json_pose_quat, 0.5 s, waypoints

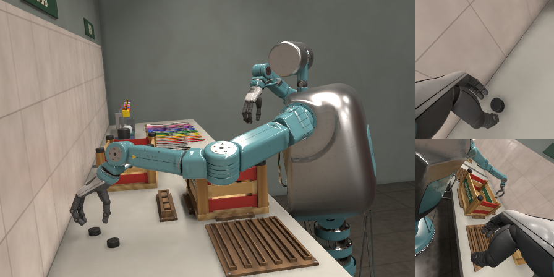R 340 -205 1072, 0 0 -100, 29 96 0, 48, tips 15 15 124, 21 78 125, 4 78 125. L 608 565 899, 0 0 -100, -96 -29 0, 48, tips 15 -15 124, 21 -78 126, 4 -79 126. Base. Camera -135 1479 1338, 37 -91 -19, -93 -37 -5
{"right": {"position": [0.340, -0.205, 1.072], "rotation": [0.001, -0.145, -0.989, 0.000], "gripper": 0.048, "thumb": [0.015, 0.015, 0.124], "index": [0.021, 0.078, 0.125], "middle": [0.004, 0.078, 0.125]}, "left": {"position": [0.608, 0.565, 0.899], "rotation": [0.001, -0.803, 0.596, 0.002], "gripper": 0.048, "thumb": [0.015, -0.015, 0.124], "index": [0.021, -0.078, 0.126], "middle": [0.004, -0.079, 0.126]}, "base": [0.000, 0.000, 0.000]}

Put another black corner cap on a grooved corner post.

{"right": {"position": [0.340, -0.205, 1.071]}, "left": {"position": [0.616, 0.556, 0.882], "rotation": [-0.003, -0.806, 0.592, -0.002], "gripper": 0.040, "thumb": [0.016, -0.023, 0.124], "index": [0.021, -0.073, 0.125], "middle": [0.004, -0.076, 0.125]}}
